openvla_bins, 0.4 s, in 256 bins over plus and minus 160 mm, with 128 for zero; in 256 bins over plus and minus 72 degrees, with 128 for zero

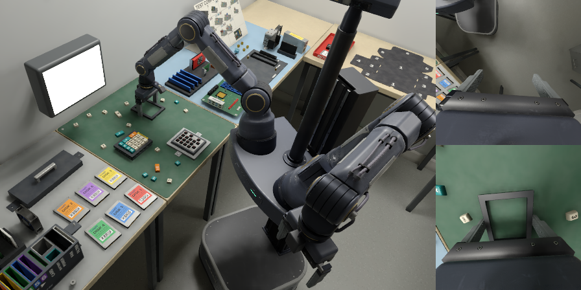R -320 -172 1576, -11 69 71, -49 58 -64, 100. L 174 249 763, -11 69 71, 42 68 -60, 110. Base. Camera 1054, 11 -69 -71

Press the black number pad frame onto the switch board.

146 115 94 128 128 128 209 128 128 128 128 128 128 255 128 128 128
